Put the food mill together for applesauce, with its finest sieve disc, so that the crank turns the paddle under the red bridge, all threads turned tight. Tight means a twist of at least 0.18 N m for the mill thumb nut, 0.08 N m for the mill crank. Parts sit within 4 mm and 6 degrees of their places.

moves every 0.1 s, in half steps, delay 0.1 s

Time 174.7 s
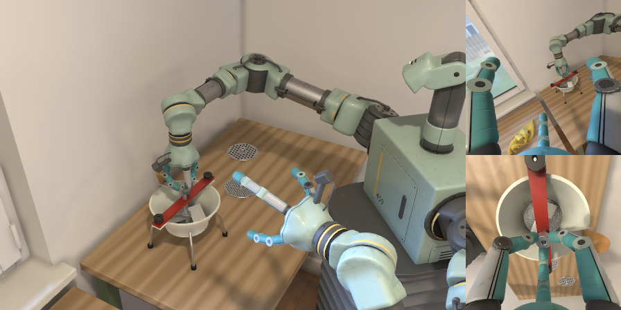C534 R464710525499600500472500596019t500483646i516508645m485509646e515648574 L513642429440507579578483561142t500582647i571459647m429459647e578683338

R504510501500636498500
R502510502500634498500
R502510502500634498500e496530501
R502510502500634498500
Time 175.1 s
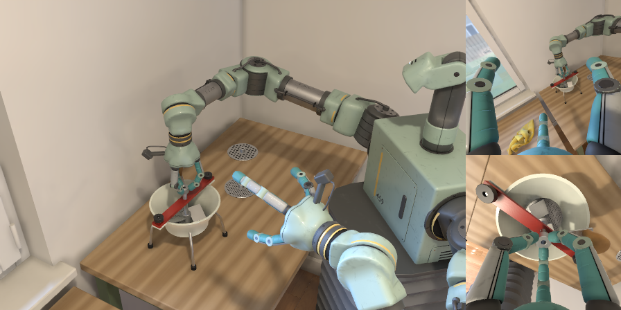C534 R464710525499600500549500587019t500483646i516508645m485509646e515650574 L513642429440507579578483561142t500582647i571459647m429459647e578683338

R504510501498636498500
R502510502498636498500i468485478
R502510502498636498500
R502510502500634498500
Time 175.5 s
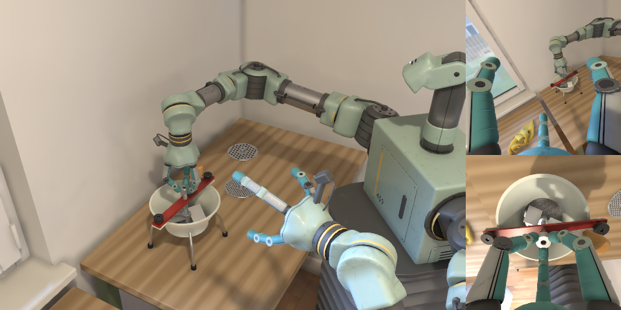C534 R464710525500600500596500527019t500483646i515509645m485509646e515654574 L513642429440507579578483561142t500582647i571459647m429459647e578683338

R502510502500634500500
R502510502500634500500
R502510502498636500500
R502510502498636500500
